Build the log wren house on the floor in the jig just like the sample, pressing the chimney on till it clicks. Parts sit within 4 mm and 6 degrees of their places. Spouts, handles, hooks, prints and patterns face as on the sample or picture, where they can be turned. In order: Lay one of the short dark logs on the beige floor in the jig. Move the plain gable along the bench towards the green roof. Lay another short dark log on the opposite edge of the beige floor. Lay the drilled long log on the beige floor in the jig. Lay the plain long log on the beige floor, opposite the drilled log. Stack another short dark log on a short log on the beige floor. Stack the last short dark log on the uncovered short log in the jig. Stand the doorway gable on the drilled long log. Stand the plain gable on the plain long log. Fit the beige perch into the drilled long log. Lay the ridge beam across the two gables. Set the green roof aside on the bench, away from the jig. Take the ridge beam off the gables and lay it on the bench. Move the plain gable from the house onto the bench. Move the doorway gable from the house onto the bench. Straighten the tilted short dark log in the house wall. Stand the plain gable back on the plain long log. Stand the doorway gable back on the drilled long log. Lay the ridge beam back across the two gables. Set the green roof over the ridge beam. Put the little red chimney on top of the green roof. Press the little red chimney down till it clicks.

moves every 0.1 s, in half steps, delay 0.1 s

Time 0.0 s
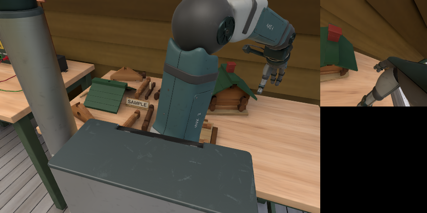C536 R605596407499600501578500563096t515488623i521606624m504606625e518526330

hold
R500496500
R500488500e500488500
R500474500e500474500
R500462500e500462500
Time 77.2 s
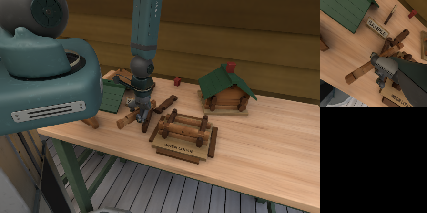C536 R482629388470580448540560569000t559589572i523554578m506533582e494482398

R544476508500540500500
R544480510500542500500
R544484510500540500500
R544490512500540500500
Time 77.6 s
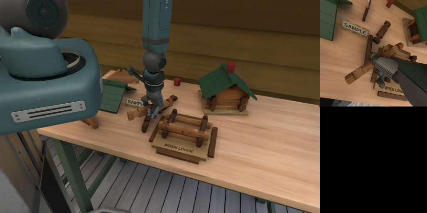C536 R492623391454580461560560552000t559589572i523553578m506533582e498476390

R544496512500540500500
R545500516500540500500
R547504516500540500500
R547506516500540500500
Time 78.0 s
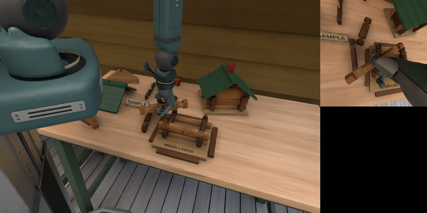C536 R501623394445580475573561532000t559589572i523553578m506533582e502476386

R547508518500542498500
R547512520500542498500
R549514520500540500500
R549516518500538500500
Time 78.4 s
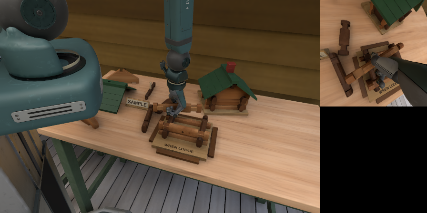C536 R510624398440580490579560512000t559589572i523553578m506533582e505479385

R545514518500536498500
R535512514502528498500
R524506511500518498500
R512504507500508500500
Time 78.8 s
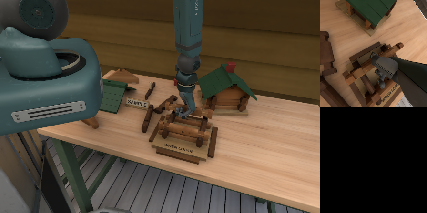C536 R520628403440580507579560491000t559589572i523553578m506533582e508484384

hold
R500500500500500498500
hold
hold
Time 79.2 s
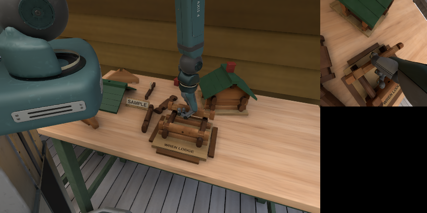C536 R520628403440580508579560489000t559589572i523553578m506533582e509484384

hold
hold
R498500498500496500500
R496504496500494500500
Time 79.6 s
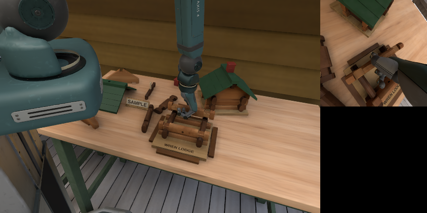C536 R520628403440580507579560490000t559589572i523553578m506533582e508484384

R496506496500492500500
R498506498500492500500
R498504498
R498506498
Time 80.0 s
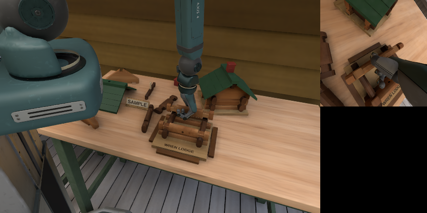C536 R520629402440580504579560494000t559589572i523553578m506533582e509485384

R500512500
R500516500
R500520500
R500520500
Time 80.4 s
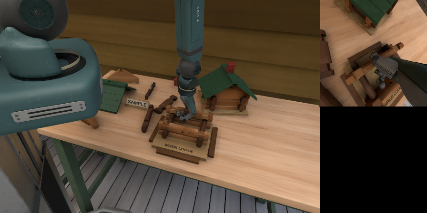C536 R519632402440580504579560494000t559589572i523553578m506533582e510487385

R500516500
R500510502500502498500
hold
R498502500
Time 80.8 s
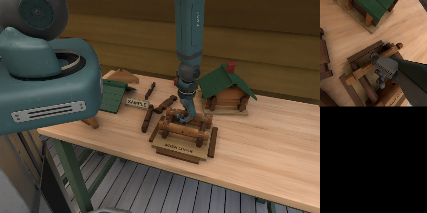C536 R520635403440580505580560493000t559589572i523553578m506533582e511490386

hold
hold
Rt510494505
Rt526479512
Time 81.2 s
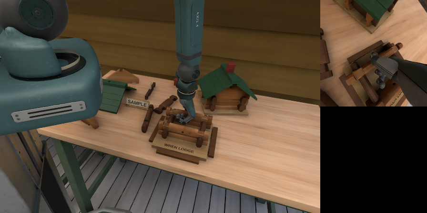C536 R519635403440580505580560493000t559589572i523553578m506533582e511490386

Rt529474511
R500500500500500500500t521479507
Rt502498501
Rt493507500
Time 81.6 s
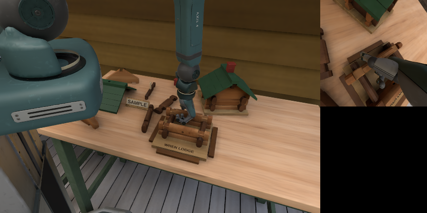C536 R519635403440580505580560493000t589565583i522553578m506533582e511490386

Rt491509499
Rt494505499
hold
hold
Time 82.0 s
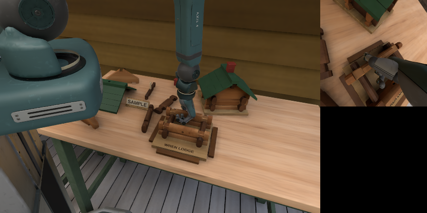C536 R519635403440580505580560493000t579574582i522553578m506533582e511490386

R500490498
R500478498
R498460498500502500500t499500501
R494450498500504500500t498500501
R488452503500510500500t497501501
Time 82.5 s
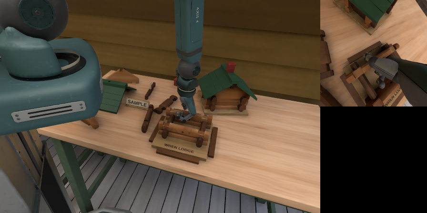C536 R519629402440580506580560493000t578574583i522553578m506533582e508483384

R476464509500518502500
R465482516500530502500
R457496522500536500500
R455502526500540500500t499500500
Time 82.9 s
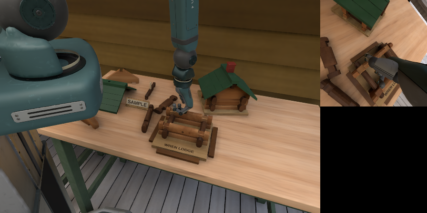C536 R515623404441580513578560483000t576575583i522553578m506533582e504479385

R455504526500542500500
R457504524500542500500
R457504524500540500500
R459502526500542500500
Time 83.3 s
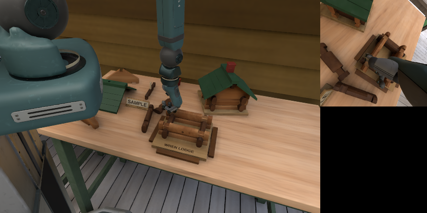C536 R506624410448580530570560461000t575575583i522553578m506533582e499478391

R459502526500542500500
R461502524500542500500
R463504524500542500500
R465504524500542500500
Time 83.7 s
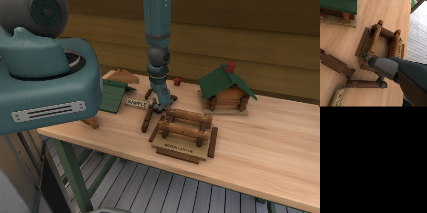C536 R498624416459580544555560442000t575575583i522553578m506533582e492478397

R467504525500540500500
R467506525500540500500
R467510523500542500500
R469514523500542500500
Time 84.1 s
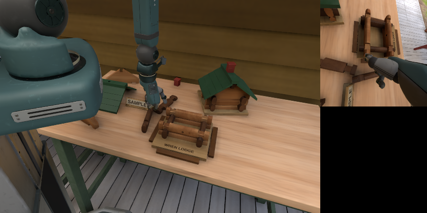C536 R490626423476580555533560427000t575575583i522553578m506533582e483479404

R471518523500542500500
R473522521500540500500
R475522517500536500500
R483516513500528500500
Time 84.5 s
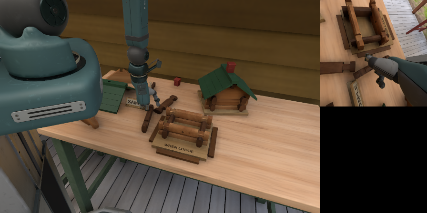C536 R485630427493580560510560421000t575575583i522553578m506533582e477483409

R488512507500518500500
R494506504500510500500
hold
hold
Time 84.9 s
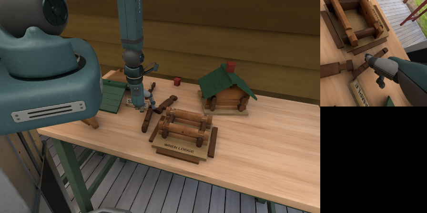C536 R483632429500580560501560420000t575575583i522553578m506533582e475485411

hold
hold
R502512500
R502528498
R504546496
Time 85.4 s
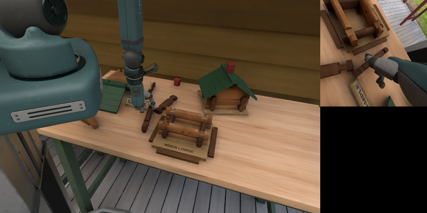C536 R483633429500580560500560420000t575575583i522553578m506533582e476486411

R506554498
R506544498
R504526498
R502510498
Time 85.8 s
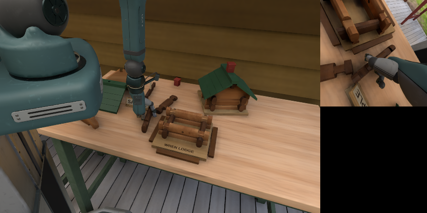C536 R484643428500580560500560420000t575575583i522553578m506533582e478495414

hold
hold
Rt491505499
Rt482510495
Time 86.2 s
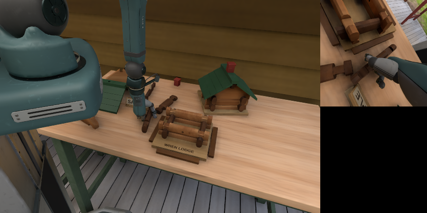C536 R484644428500580560500560420000t574575583i522553578m506533582e478496415

hold
Rt490505497
Rt490504496
Rt492505494
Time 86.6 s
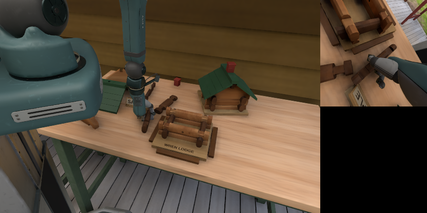C536 R484644428500580560500560420000t561583580i522553578m506533582e478496415

hold
Rt492505495
Rt492504495
hold
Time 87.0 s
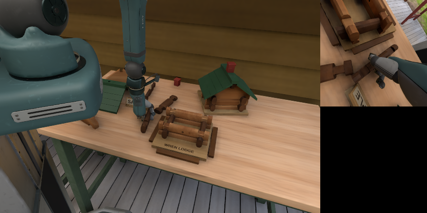C536 R484644428500580560500560420000t560586575i522554578m506533582e478496415

hold
R500492500
R500480500
R502464498
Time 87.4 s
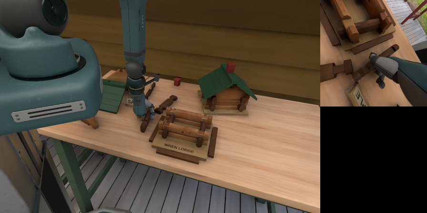C536 R484642428500580560500560420000t560587573i522554578m506533582e478495414

R506450496
R520438491498502500500
R537434486
R557438476500504500500
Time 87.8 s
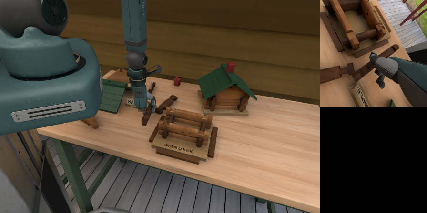C536 R487632427500580560500560420000t560587573i522554578m506533582e478487410

R573446471500506500500
R588462466500508500500
R594478464500508500500
R598492462500508500500
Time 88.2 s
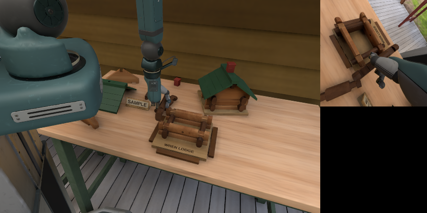C536 R503622421503580560496560420000t560587573i522553578m506533582e487477400

R600498460500508500500
R600502460500508500500
R598502460500508500500
R594504462500506500500
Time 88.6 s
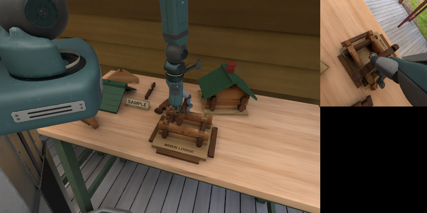C536 R524622413506580560492560420000t560587573i522553578m506533582e499477389

R584506466500506500500
R563508475500506500500
R541506484
R518502493
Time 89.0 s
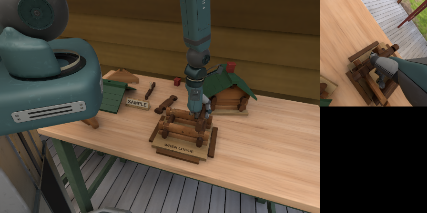C536 R539623406508580559489560421000t560587573i522553578m506533582e508481382

R506500498
hold
hold
hold
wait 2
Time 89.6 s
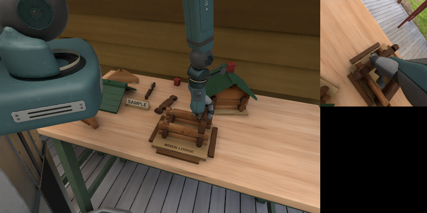C536 R541623406508580559489560421000t560587573i522553578m506533582e509482381

R500502500500498500500
R498506502500496498500
R498508502
R498508500500498500500
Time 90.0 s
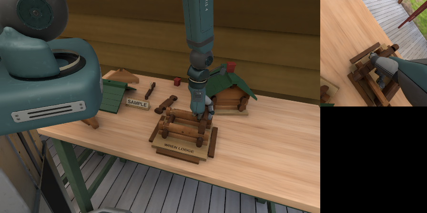C536 R541624406508580560490560421000t560587573i522553578m506533582e510482381

R500512500
R500518500
R500520500
R500520500
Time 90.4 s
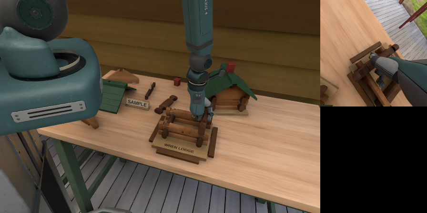C536 R541626406507580560491560421000t560587573i522553578m506533582e510484382

R502516500500502500500
R502510500500504500500
R502504500
hold
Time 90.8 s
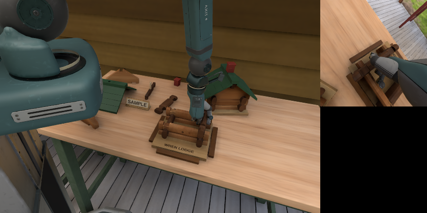C536 R541630406508580560490560421000t560587573i522553578m506533582e512487382

R500500500
hold
Rt511493506
Rt521482512
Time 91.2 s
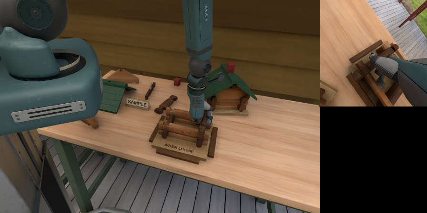C536 R541630406508580560489560421000t562586574i522553578m506533582e512487382

Rt524477511
Rt508490505
Rt496502500
Rt492508499
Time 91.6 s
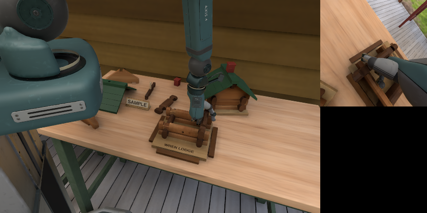C536 R541630406508580560489560421000t580569584i522553578m506533582e512487382

Rt494506499
Rt496504499
hold
hold
R498492500
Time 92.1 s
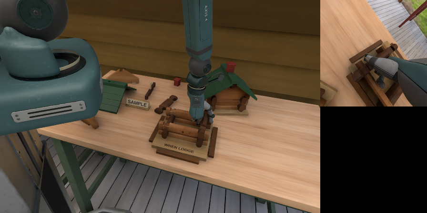C536 R541630406508580560489560421000t572577583i522553578m506533582e512487382

R498480502
R496462502
R496450502t500499500
R491448512500494500500t501499501
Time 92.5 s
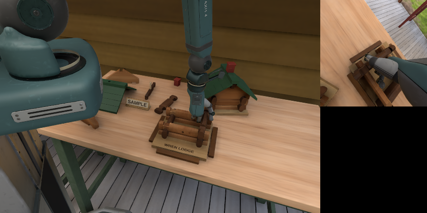C536 R540625407508580560489560421000t572577583i522553578m506533582e509481381

R485458525500486500500t502498501
R474478545500476500500
R465496563500470500500t501499501
R461510572500464500500
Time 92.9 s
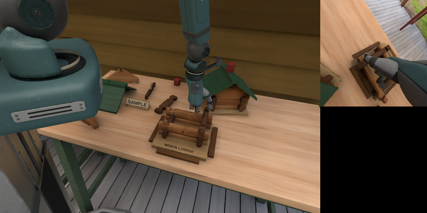C536 R537618411503580560497560420000t573575583i522553578m506533582e505477383

R459516576500462500500
R457522574500460500500
R457522574500460500500
R459524572500460500500
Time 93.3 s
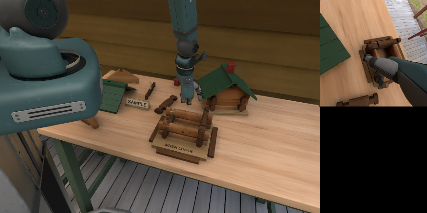C536 R528621427487580559518560422000t574575584i522553578m506533582e500481392

R459524572500460500500t499500500
R459524570500460500500
R461524570500462500500
R461524568502462500500t499501499
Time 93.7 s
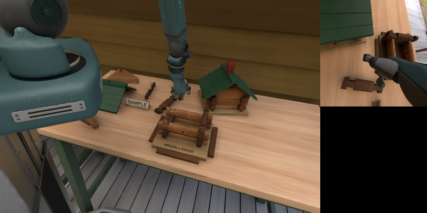C536 R518626444468580551542560432000t573575584i522553578m506533582e493490403

R463524568502460500500
R463524568502460500500t499500499
R465524567500462500500t499500500
R465522563500464500500t501499501
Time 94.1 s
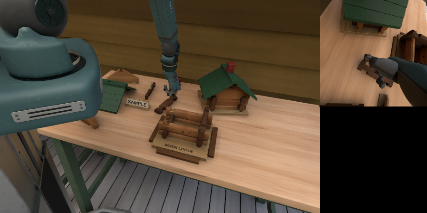C536 R510631456457580542558560445000t572576583i522553578m506533582e489496409

R469520557502466500500t502499501
R478516543502474500500t502499501
R487510529502482500500
R493504514
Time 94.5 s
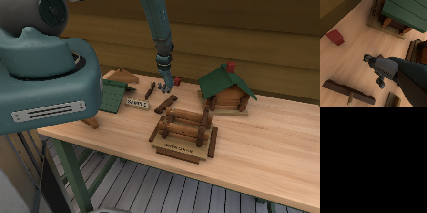C536 R503635468447580529570560461000t574574584i522553578m506533582e485505414

R498500504500498500500
hold
hold
hold
